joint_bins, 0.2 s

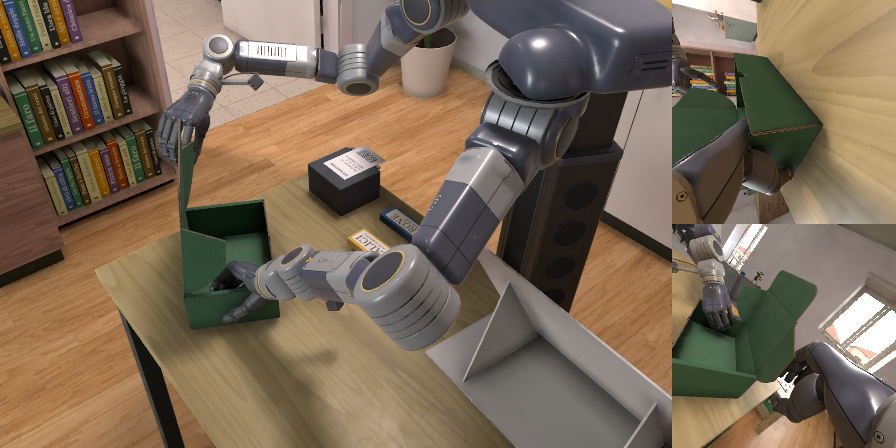R joints 56 45 -55 70 95 -72 -74, 560 -224 152, 25 38 -89, 40 79 46, 26, tips 15 26 124, 21 67 125, 4 67 125, -12 68 121, -28 70 109. L joints 40 72 -129 91 -6 -16 25, 509 82 24, 67 7 -74, -2 100 8, 4, tips 13 -34 124, 20 -53 123, 4 -53 124, -12 -54 121, -28 -52 108. Torso joints 587. Base. Camera 447 888 903, -12 -75 -65, -98 17 -1

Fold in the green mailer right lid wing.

153 98 118 169 104 139 148 69 128 128 128 128 128 128 128 128 128 128 128 128 128 128 128 128 128 128 128 128 128 128 0 128 128 128 128 128 128 128 128 128 128 128 128 128 128 128 128 128 128 128
